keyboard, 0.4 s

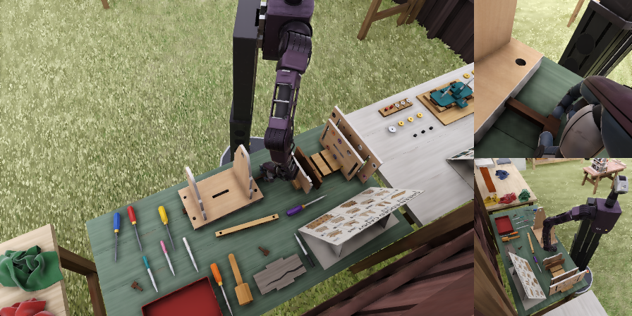R 141 1289 638, -26 96 -13, -43 1 90, 11, tips 16 23 91, 14 54 92, 5 38 52, -9 36 47, -18 35 42. Base. Camera 1300, 1 87 50, 100 -1 0

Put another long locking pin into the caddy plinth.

> a1 w1 z7 thumb -3 -26 10 index -4 23 12
